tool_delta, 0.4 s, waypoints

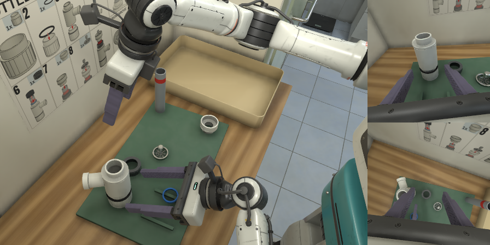R -109 462 442, -29 95 7, 28 1 96, 73. L -59 631 334, -87 44 24, 27 0 96, 83. Base. Camera 711, 5 75 66, 100 -7 0

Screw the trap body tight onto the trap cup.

R469426540498471505500 L477501507503502498500 B500500500
